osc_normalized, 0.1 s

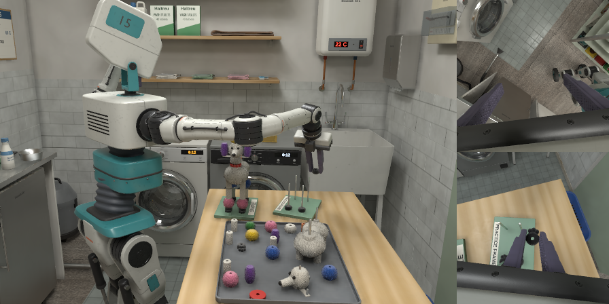R 563 -501 169, 43 14 -89, 32 -95 0, 27. L 350 476 437, 0 0 -100, 0 -100 0, 128. Base. Camera -689 -1346 621, 66 71 -25, 73 -68 1

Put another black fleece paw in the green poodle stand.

[0.040, 0.075, -0.011, -0.018, 0.044, 0.039, 0.74, 0.000, 0.000, 0.000, 0.000, 0.000, 0.000, -1.00, 0.000, 0.000, 0.000]
